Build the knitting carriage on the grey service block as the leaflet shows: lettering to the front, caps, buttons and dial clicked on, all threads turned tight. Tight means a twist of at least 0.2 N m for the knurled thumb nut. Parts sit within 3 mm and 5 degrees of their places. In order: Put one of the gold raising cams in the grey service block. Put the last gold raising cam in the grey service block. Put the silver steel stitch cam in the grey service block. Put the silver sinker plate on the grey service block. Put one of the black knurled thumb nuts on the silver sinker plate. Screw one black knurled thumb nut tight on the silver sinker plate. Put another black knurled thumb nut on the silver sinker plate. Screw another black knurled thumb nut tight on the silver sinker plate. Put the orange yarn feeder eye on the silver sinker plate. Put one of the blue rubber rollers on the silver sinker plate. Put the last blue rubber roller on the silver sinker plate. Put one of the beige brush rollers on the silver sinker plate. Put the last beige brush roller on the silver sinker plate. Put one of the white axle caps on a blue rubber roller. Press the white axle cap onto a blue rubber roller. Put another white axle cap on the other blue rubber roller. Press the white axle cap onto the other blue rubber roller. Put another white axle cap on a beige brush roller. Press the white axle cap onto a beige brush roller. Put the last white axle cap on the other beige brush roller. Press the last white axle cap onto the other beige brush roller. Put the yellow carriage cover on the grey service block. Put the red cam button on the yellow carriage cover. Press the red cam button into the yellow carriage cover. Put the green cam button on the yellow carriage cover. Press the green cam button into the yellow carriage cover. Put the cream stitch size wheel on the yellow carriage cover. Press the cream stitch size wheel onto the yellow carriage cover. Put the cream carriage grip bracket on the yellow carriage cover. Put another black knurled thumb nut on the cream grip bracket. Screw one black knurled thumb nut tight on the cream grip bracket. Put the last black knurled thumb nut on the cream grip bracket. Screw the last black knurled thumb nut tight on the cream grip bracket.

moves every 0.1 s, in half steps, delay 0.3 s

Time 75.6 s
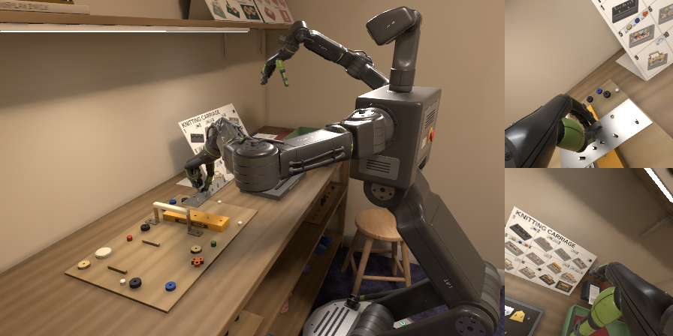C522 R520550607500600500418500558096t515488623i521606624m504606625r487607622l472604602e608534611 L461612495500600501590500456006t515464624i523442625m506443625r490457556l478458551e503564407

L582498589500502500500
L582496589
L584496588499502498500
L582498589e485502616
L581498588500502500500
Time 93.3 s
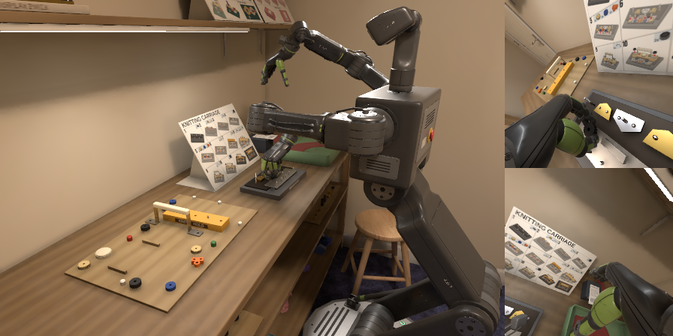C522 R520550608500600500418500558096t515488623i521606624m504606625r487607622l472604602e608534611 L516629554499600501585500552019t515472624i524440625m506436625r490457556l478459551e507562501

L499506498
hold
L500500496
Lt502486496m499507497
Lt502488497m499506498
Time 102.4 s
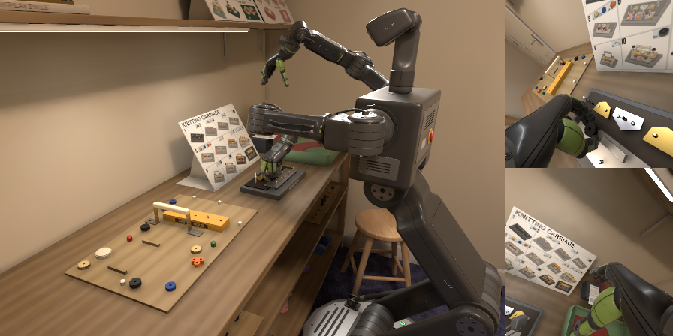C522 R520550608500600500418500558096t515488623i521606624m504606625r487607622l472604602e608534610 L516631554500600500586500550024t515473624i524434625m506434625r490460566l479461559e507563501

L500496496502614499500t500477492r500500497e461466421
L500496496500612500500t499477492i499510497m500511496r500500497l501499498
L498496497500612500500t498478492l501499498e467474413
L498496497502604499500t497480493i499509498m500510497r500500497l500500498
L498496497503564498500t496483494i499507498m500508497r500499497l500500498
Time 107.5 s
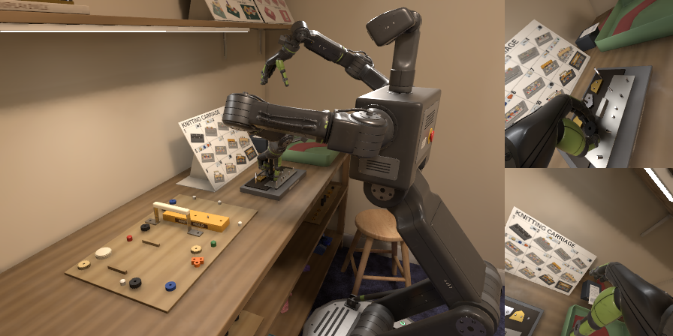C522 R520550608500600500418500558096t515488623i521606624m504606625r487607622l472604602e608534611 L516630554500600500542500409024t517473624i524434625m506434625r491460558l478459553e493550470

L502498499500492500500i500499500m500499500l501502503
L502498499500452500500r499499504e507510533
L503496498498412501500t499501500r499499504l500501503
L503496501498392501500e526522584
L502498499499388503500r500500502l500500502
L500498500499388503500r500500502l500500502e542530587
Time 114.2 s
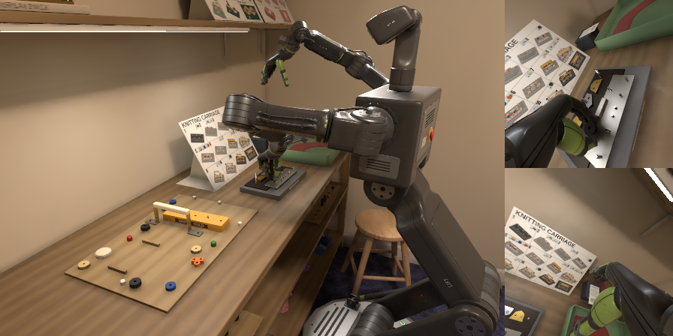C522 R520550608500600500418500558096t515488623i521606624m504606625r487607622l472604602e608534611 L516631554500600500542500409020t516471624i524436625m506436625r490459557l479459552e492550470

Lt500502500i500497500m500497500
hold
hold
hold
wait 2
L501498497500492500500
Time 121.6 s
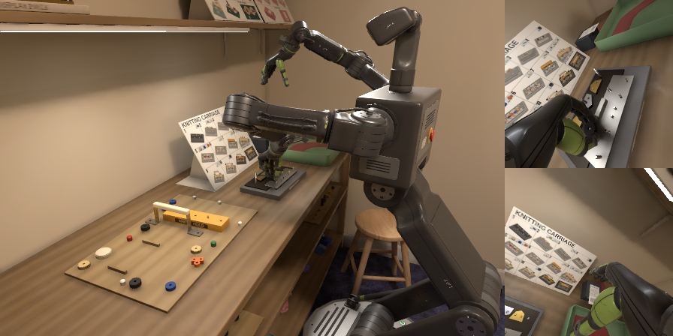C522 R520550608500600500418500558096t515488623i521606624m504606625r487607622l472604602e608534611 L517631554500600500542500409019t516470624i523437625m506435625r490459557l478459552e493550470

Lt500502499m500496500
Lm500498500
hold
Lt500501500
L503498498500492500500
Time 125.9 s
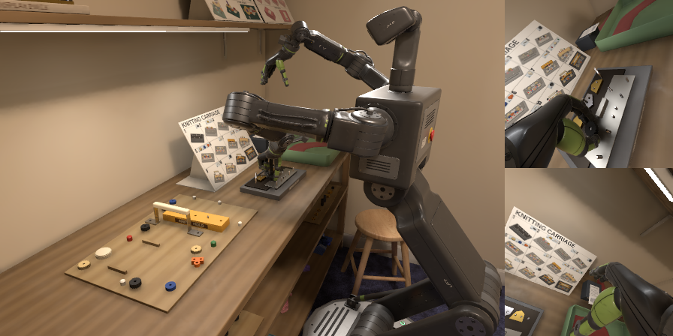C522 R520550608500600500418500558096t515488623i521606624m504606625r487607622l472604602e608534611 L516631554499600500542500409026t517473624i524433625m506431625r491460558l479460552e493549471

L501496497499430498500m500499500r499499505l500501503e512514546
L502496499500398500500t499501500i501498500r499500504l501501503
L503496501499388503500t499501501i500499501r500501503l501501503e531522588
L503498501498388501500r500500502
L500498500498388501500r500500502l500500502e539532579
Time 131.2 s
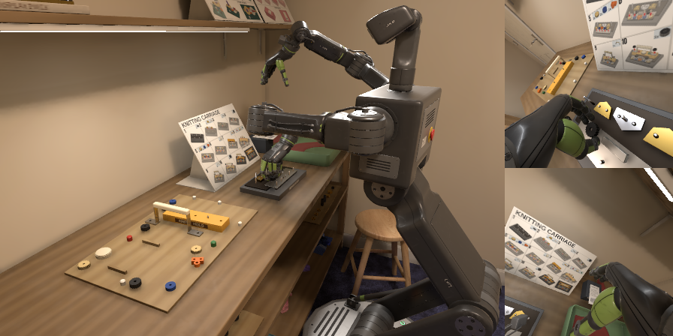C522 R520550607500600500418500558096t515488623i521606624m504606625r487607622l472604602e608533611 L516630553500600500585500552030t515476624i524431626m506431625r491460566l479461560e507563501

L501498497500608500500t501486496i499507498m500507497r500500497l500500497
L502498495500612500500t500483494i499508497m500508496l501500497e459462431
L502496495502612499500t499487496i499506498m500506497r500500497
L500496496502614499500t498489497m500506498r500500497l501499498e464470415
L500496496502612499500t497490498l500500498
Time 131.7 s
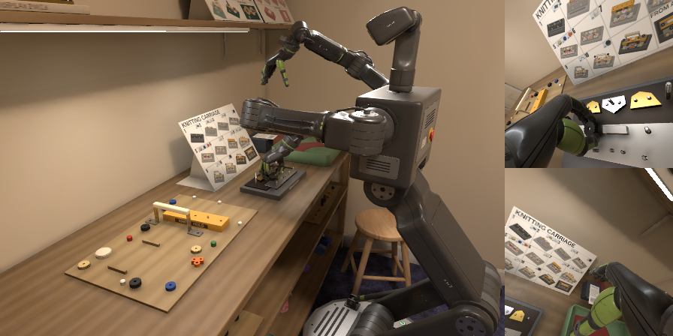C522 R521550608500600500418500558096t515488623i521606624m504606625r487607622l472604602e608534611 L517631554500600499599500490019t517470624i523437625m506435625r491460564l479461558e502558494

L500496496502604499500r499500497l500500498e477476421
L498496497503564501500t497491497i500505499r499500497l500500498
L498496497503522501500t498493498i500504499m500505499l500499498
Lt498495498i500503499m500504499r500499498l500499498
L497496499t497496499i499502499m500503499
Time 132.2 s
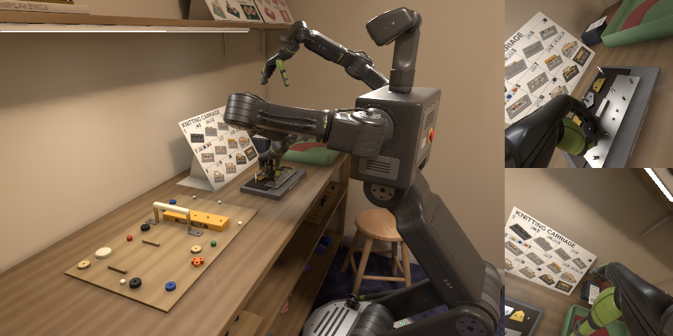C522 R520550608500600500418500558096t515488623i521606624m504606625r487607622l472604602e608534611 L517631554500600499546500411019t516470624i523437625m506435625r490460560l479460555e493550473

Lt498497499m500502499
Lt499498500i500501500m500501500r500500501
Lt501500500i500499500m500499500r500501501l500500501
Lt500502500i500497500m500497500
L499496498500500500500t500503500i500496500m500496500
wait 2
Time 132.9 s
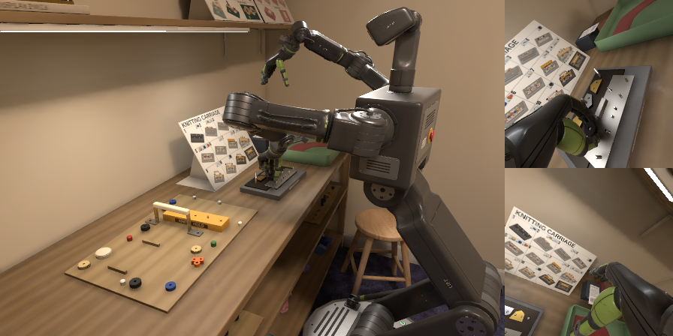C522 R520550608500600500418500558096t515488623i521606624m504606625r487607622l472604602e608534611 L517631554500600500542500409022t517472624i524436625m506434626r490460559l478459553e493549471

Lt499501500i500498500r500500502l500500501
L501498497500492500500l501502503
L501498497499454498500r500499504l501501504
L502496499499412498500r500499504l501501504e516518562
L503496501498392501500l500500502
L503496501499388503500r500500502l500500502e537522591
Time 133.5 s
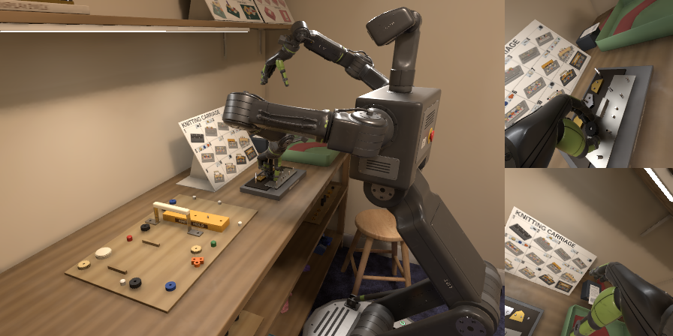C522 R520550608500600500418500558096t515488623i521606624m504606625r487607622l472604602e608534611 L516631554500600500545500410029t516475624i524431625m506430626r490460560l478460555e493549471

L502500499499386503500r500500502
L501498497499388503500
L501498497498388501500e542538568
L500500496498394501500
L501498497498434501500
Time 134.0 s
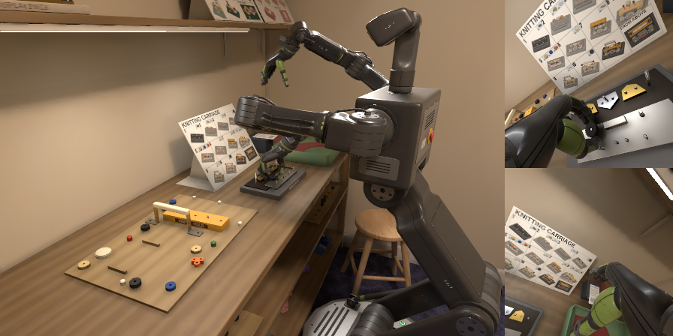C522 R521550608500600500418501558096t515488623i521606624m504606625r487607622l472604602e608534611 L516630554500600501599500484029t516475624i524431625m506430626r490460565l479461559e500556490

L503500496500476500500
hold
hold
L501500497t499496500i500504500m500505499
L499502498500508500500
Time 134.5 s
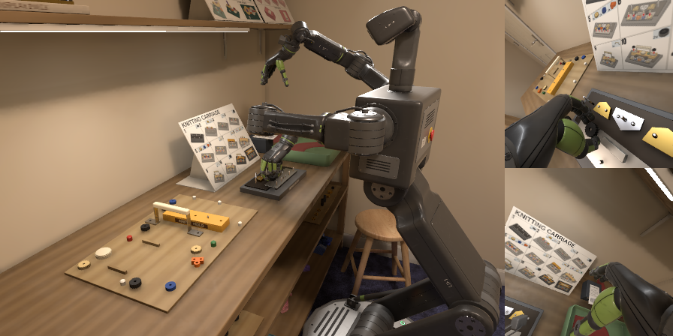C522 R520550608500600500418500558096t515488623i521606624m504606625r487607622l472604602e608534611 L516630554500600500585500553029t516475624i524431625m506430626r490460566l479461559e507563501

L502502499500548500500t500499500i500502500m500502500
L501500497500590500500t501492498i499502499m500503499r500500499l500500499e471462461
L500498496500608500500t502483495i499506498m500507497r500500497l500500497
L502496495500612500500t502477492i499509497m499510496l501500497
L500496496502610499500t500477492i499509497m499510496r500500497e463468425
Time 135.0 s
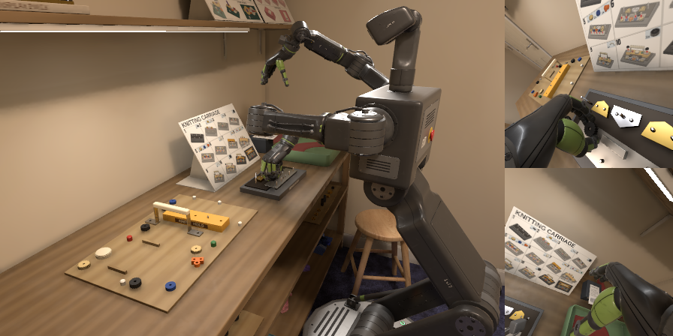C522 R520550608500600500418500558096t515488623i521606624m504606625r487607622l472604602e608534611 L516631554500600500592500539024t515473625i524434625m506434625r490460566l479461559e506562499

L500496496502612499500i499510497m500511496r500500497l501499498
L498496497502612499500t498479493m500511496l500500498e469474412
L499496498502604499500t497481493i499508498m500510496r500500497l500500498
L499494498502564499500t497483494i498506499m500509497r500500497l500500498
L497494499502522499500t497485496i499505499m500507498l500499498
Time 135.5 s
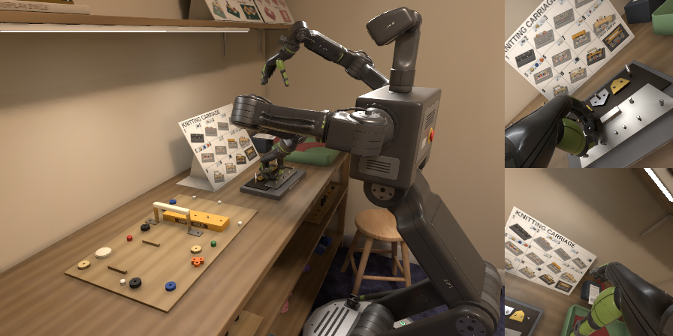C522 R520550608500600500418500558096t515488623i521606624m504606625r487607622l472604602e608534611 L517631554500600500574500433018t518469624i524437624m506435625r490460561l479460556e494551477

L497496499t496488496i499505499m500507498r500499497l500499498
Lt496490497i499504499m500506498l500499498
Lt497493498i499502500m500504499r500499499
Lt500497500i500501500m500501500r500500501l500500501
Lt501501500i500499500m500499500
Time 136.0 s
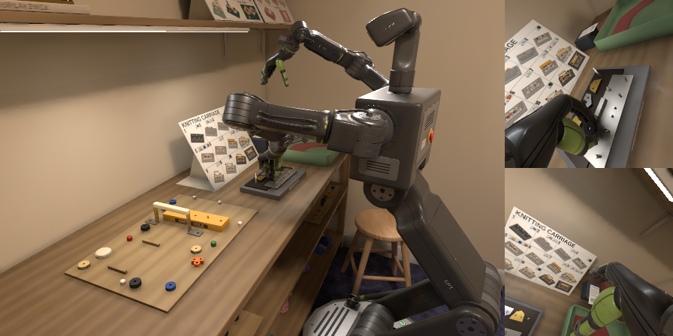C522 R520550608500600500418500558096t515488623i521606624m504606625r487607622l472604602e608534610 L517631554500600500542500409018t517469624i524437625m506435625r490459558l479459553e493550471

Lt501502500i500497500m500497500r500501501
Lt500503500i500496500m500496500
Lm500498500
Li500499500
Lt499501500r500500501
L502498499500492500500t499502500r500500502l501502503
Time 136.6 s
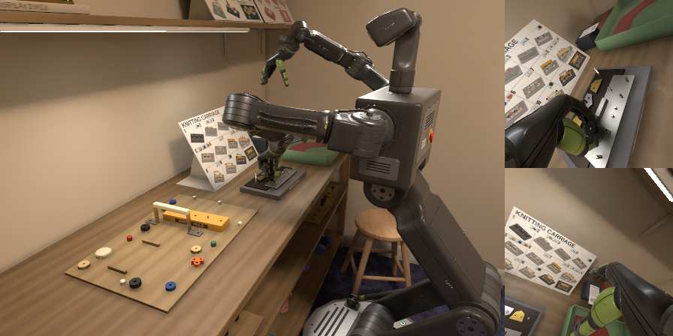C522 R520550608500600500418500558096t515488623i521606624m504606625r487607622l472604602e608534610 L516631554500600500542500409026t518473624i524433625m506431625r491460558l478459553e493550471

L502496499500454500500t498502500i500499500r499499504e507508533
L503496498500412500500m500499500r499500504l500501502
L503496501498392501500r500500504l500500502e529520585
L502500499498388501500t499500500i500499500r500500502l500500502
L502496499499388503500r500500502
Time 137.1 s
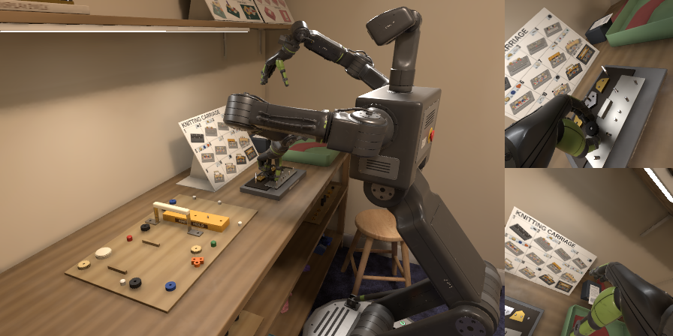C522 R520549607500600500418500558096t515488623i521606624m504606625r487607622l472604602e608534611 L516630554501600500562500422028t516475625i524432625m506431625r490459561l479461556e493550473

L501496497499386503500r500500502l500500502e540534576
L501500497498386501500
L499500498498396501500l500500502e537532555
Re497502499 L501500497498434501500
Le508508510
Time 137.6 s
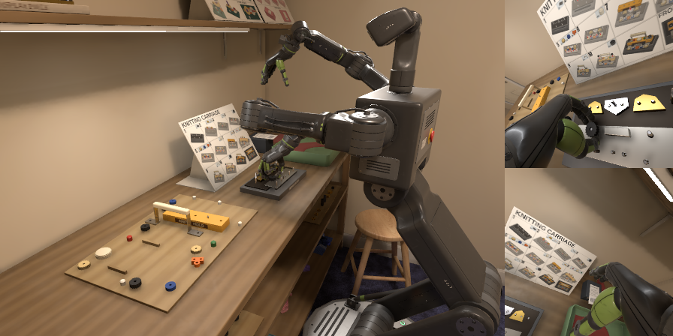C522 R521549608500600500418500558096t515488623i521606624m504606625r487607622l472604602e608534610 L516630554500600501599500515030t515476625i524431625m506430625r490460565l478461558e502558494

Re501496502
hold
L500496500500500500500
L503502496
Lt500495500i500504500m501505500
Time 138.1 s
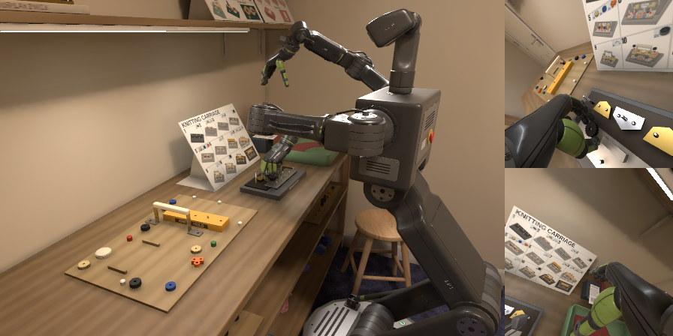C522 R520549607500600500418500558096t515488623i521606624m504606625r487607622l472604602e608534610 L516630553500600500585500552030t515475625i524431625m506430625r490460566l478461560e507563501

L501500497
L501502497500508500500t500496500i500504500
L501502497502546499500t500493498i500502499m500502498l501500499
L501500497502588499500t501487496i499504499m499505498r500500497l501500497
L501498497500608500500t501485495i499505498m499506497
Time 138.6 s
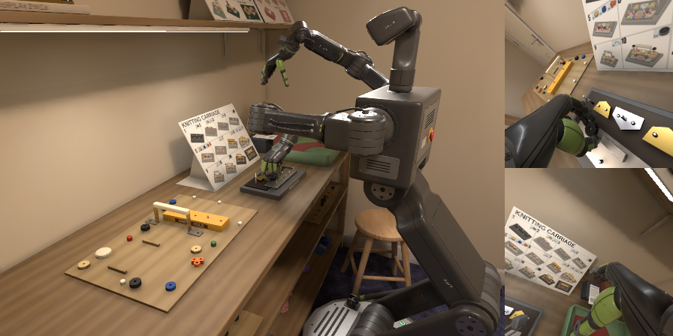C522 R521550608500600500418500558096t515488623i521606624m504606625r487607622l472604602e608534611 L516631554500600499586500552023t515472625i524434625m507434626r490460566l478461560e507562501

L500498496500612500500t500484495i499506498m499508497r500500497e460464433
L500498496502612499500t500483495i499507498m500508497r500500497l501500497
L498498497502612499500t499482494m500508497e464468415
L498496497502612499500i499507498r500500497
L499496498502604499500t499481494i499507498m500509497r500500497l500500498e478478423
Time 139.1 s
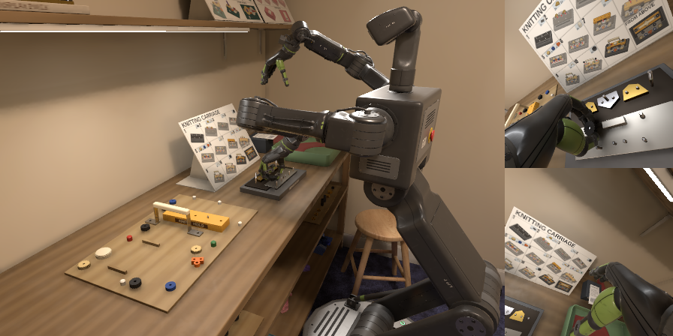C522 R521549608500600500418500558096t515488623i521606624m504606625r487607622l472604602e608534611 L517631554500600499595500469019t517470624i523436624m506435624r490460563l479461557e500556490

L499496498503566501500t498483494l500500498
hold
L497496499502504499500t498485495i499506498m500508497r500499498l500499499
Lt497486496i499505499l500499499
Lt497487496m500507498
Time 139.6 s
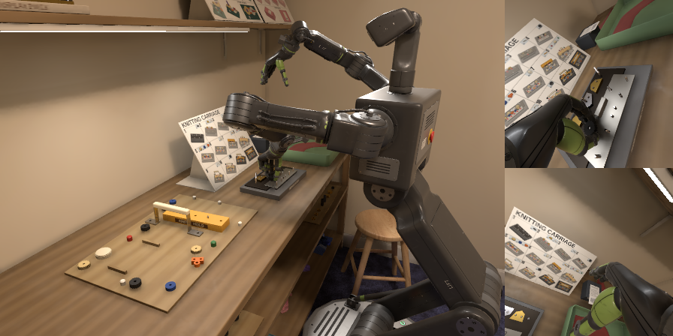C522 R520549607500600500418500558096t515488623i521606624m504606625r487607622l472604602e608534610 L517631553499600500542500409019t517469624i523436624m506435625r491460559l479461553e493550472

Lt498490497i500504499m500505498
Lt500496499i500501499m500502499
Lt501501500i500499500m500499500r500500501
Lt500503500i500497500m500497500
hold
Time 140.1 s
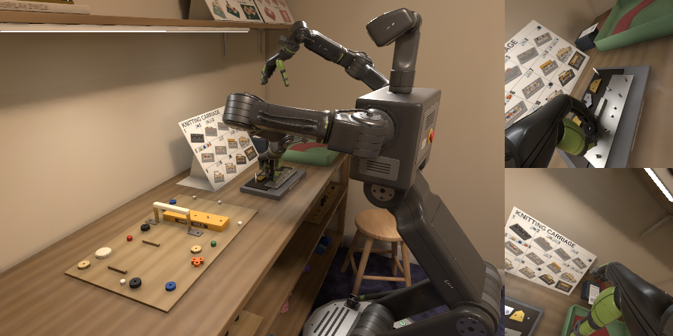C522 R520550608500600500418500558096t515488623i521606624m504606625r487607622l472604602e608534610 L517631554500600500542500409019t516470624i524436625m506435625r491459557l479460552e493550471

Li500498500
L502498499500492500500i500501500
L503498498500452500500i500501500
L503496498500412500500e518518565
L503496501498392501500t500501500l500501501
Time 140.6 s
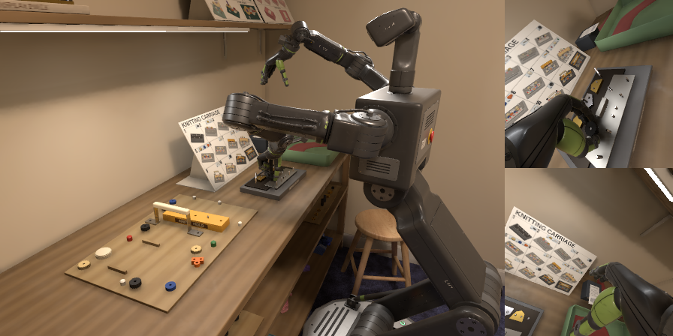C522 R520550608500600500418500558096t515488623i521606624m504606625r487607622l472604602e608534610 L516631554500600500543500410026t516474624i524433625m506432625r491459558l479460552e493550470

L501496502498388501500i500499500r500501501e537524591
L502500499498388501500l500500502
L501498497498386501500r500500502l500500502e539536574
L501498497498386501500r500500502
L501500497499396503500t499501500i500499500m500499500l500500502e537536555
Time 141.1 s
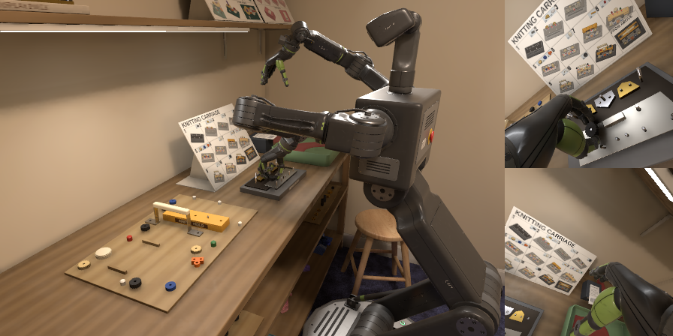C522 R520550608500600500418500558096t515488623i521606624m504606625r487607622l472604602e608534610 L516631554500600500596500473027t516475624i524434625m506432625r491460559l479461553e498555486

Re497504499 L503502496498436501500r500500502
L503496496498476501500i500498500l500500502
Lr499500502
Lr499500502l500500502
Lt500496500i500503500m500504500r499500504l501500503
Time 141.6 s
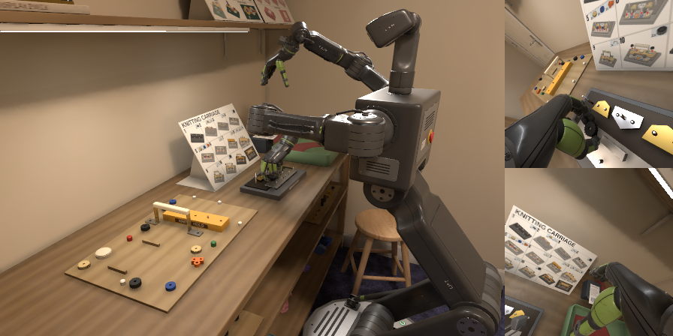C522 R520549608500600500418500558096t515488623i521606624m504606625r487607622l472604602e608535610 L516630554500600500585500552029t515475624i524432625m506431625r491460561l478461556e507563501

L501500497
L501502497502508499500t500496500m500504500
L501502497502548499500t500501500i500500501m500499500r500500501
L501500497500590500500t501488497i499504499m500505498r500500499l500500499
L501498497500608500500t502475491i499510497m500511495r500500497l500500497
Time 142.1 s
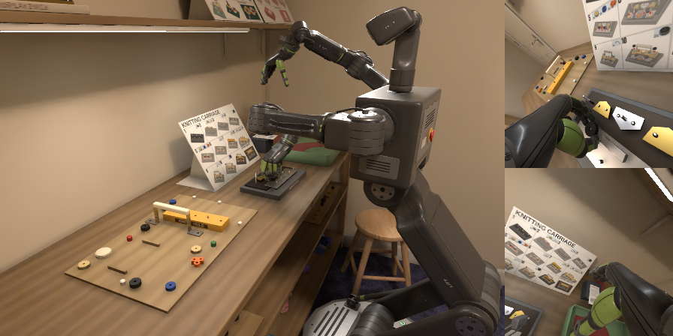C522 R520550608500600500418500558096t515488623i521606624m504606625r487607622l472604602e608534611 L517631554500600500586500552024t515473624i524434625m506434625r490460566l479461559e508563501

L501496497502610499500t503467487i498515495m500516494e459466431
L501496497502610499500t502472488i498512496m500514494r500500497
L501496497502612499500t501474490m499514495r500500497l501499498e464470415
L501496497502612499500t501477492i499509498m499511496l501499498
L501496497502604499500t500481494i499508498m499510497r500500497l501499498e478476423
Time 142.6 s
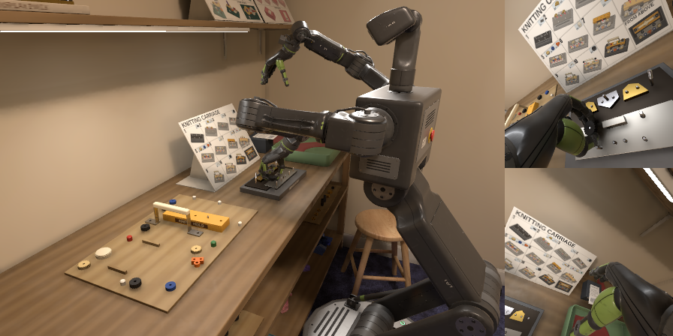C522 R520549607500600500418500558096t515488623i521606624m504606625r487607622l472604602e608534611 L517631554500600499595500469018t517469623i524436624m506436624r490460563l479461557e500557490

L499496498502566499500t499484495i500506498m500508497r500499497l500500498
L500496500502522499500t499489497i499505499m501507498l500500498
L500496500502502499500t498492498i500503499m501505498r500499497l500500498
Lt498493498i499502499m501504498l500499498
Lt498495499i500501500m500503499
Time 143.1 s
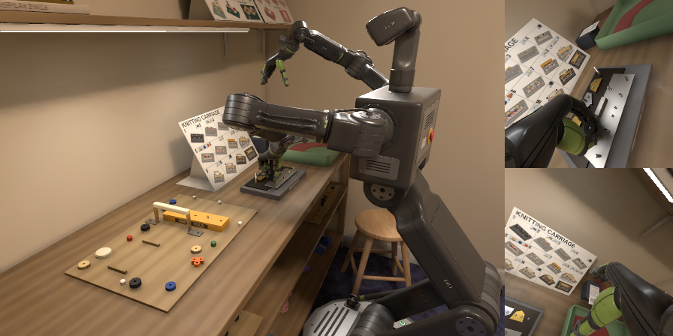C522 R520549607500600500418500558096t515488623i521606624m504606625r487607622l472604602e608534611 L517631553499600499542500409018t517469624i524436625m505435625r490459559l479460554e493550471

Lt500498500m500501500r500500501l500500501
Lt501501500i500499500m500499500
Lt501502500i500497500m500497500
Lt500503500i500496500m500497500
Li500498500
Lt500502500r500500501
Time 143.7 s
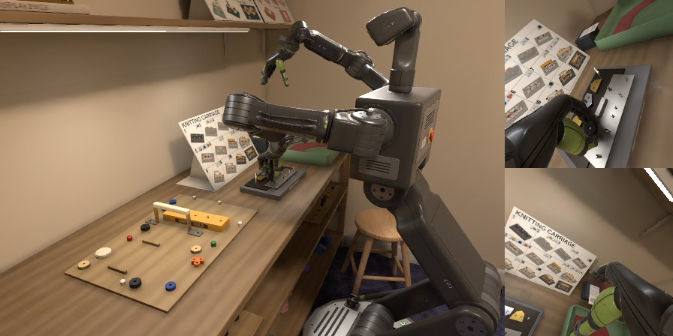C522 R520550607500600500418500558096t515488623i521606624m504606625r487607622l472604602e608534611 L516631554500600500543500410022t516472625i524435625m506434625r490459558l478459553e493550471

Lt499502500m500499500r500502503l501502503
L501498497500492500500i500499500r500502503l501501504
L502496499500454500500r500502503l500500503e508510530
L502496499498412501500r500500502l500500503
L502496499498392501500r500500502e526524584
L500496500498388501500r500500502l500500502e535522588
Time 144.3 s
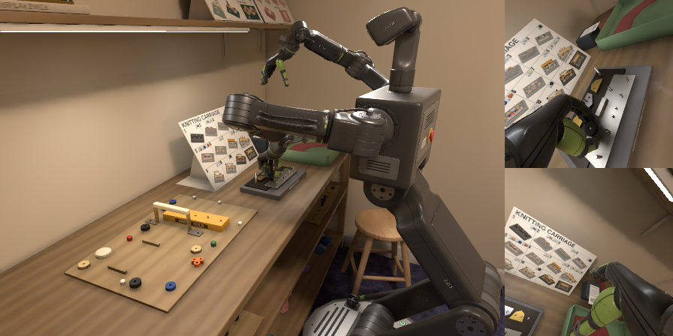C522 R520550608500600500418500558096t515488623i521606624m504606625r487607622l472604602e608534611 L516631554500600500545500411029t516475624i524432625m506431625r490461561l479461555e493550471

L500498500499388503500r500500502
L503502496498386501500l501500501e540542576
L501496497499386503500r500499501
L501500497498394501500r500499501e540534555
Re497504499 L503502496498436501500r500499501
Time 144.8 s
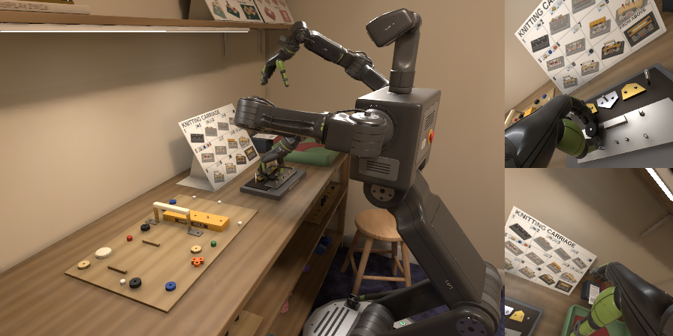C522 R520550608501600500418501558096t515488623i521606624m504606625r487607622l472604602e608535610 L516631554500600500599500483029t516475625i524431625m506431625r490461564l478461559e500557490

L501496497500478500500
L500498496500496500500
hold
Lt499495500i500504500m500505500
hold
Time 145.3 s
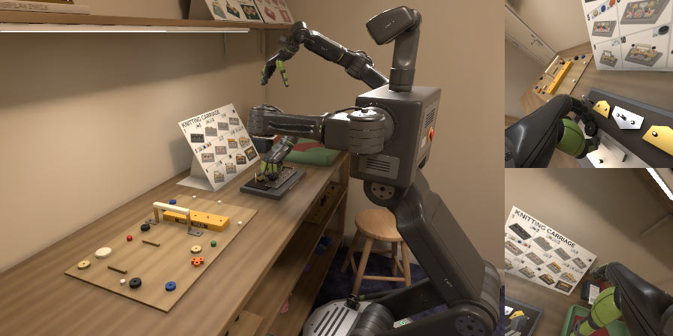C522 R520550608501600500418501558096t515488623i521606624m504606625r487607622l472604602e608534611 L517631553500600500585500552029t516475625i524431625m506431625r490460566l479461559e507564501

L502500499500508500500t500496500
L501500497500548500500t500497499i500499500m500500499
L501500497502590499500t501491497i499502499m500503498r500499498l500500498e469468460
L501498497502608499500t501486496i499504499m500506498r500500497
L500496496500612500500t500483495i499507498m500508497l500500497e459460431
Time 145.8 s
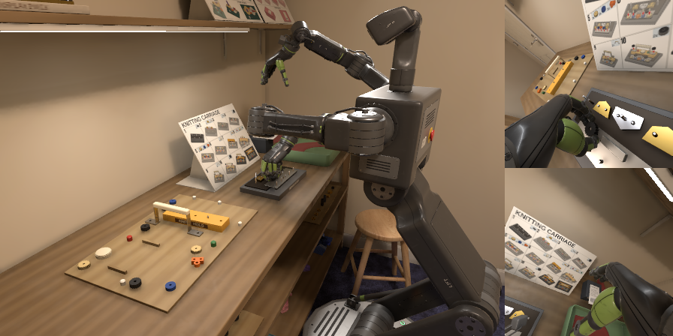C522 R520550608500600500418500558096t515488623i521606624m504606625r487607622l472604602e608534611 L517631554500600499586500551022t515472625i524435625m506435626r490460566l479461559e507564501

L500496496500612500500t500478493i499509498m499511496r500500497
L500498496502612499500t499479493i499508498r500500497l501500498e465468417
L500496496502612499500r500500497l501499498
L498496497502606499500t498483494i499506498r500500497l501499498
L498496497502566499500t497486496i500505499m501507498l500500498e488486454
